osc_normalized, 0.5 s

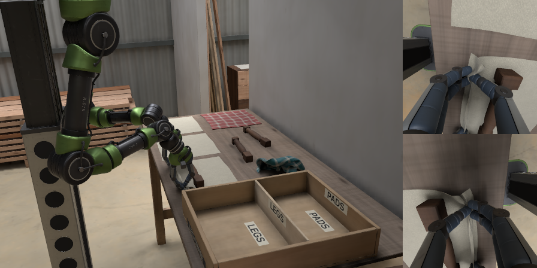R 333 -103 18, 0 0 -100, -100 0 0, 0, tips 0 -7 146, 12 5 147, -12 6 147. L 336 95 17, 0 -1 -100, 100 -1 0, 0, tips 0 7 146, 12 -5 147, -12 -4 147. Base. Camera 100 -1339 685, 23 91 -35, 96 -26 -4

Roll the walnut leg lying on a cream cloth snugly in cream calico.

[0.038, 0.000, 0.137, 0.003, 0.148, 0.000, 1.00, 0.000, 0.051, -0.039, 0.000, -0.039, -0.021, 0.000, -0.041, -0.021, 0.036, -0.001, 0.136, 0.001, 0.147, -0.001, 1.00, 0.000, -0.047, -0.034, 0.000, 0.043, -0.022, 0.000, 0.037, -0.027, 0.000, 0.000, 0.000]
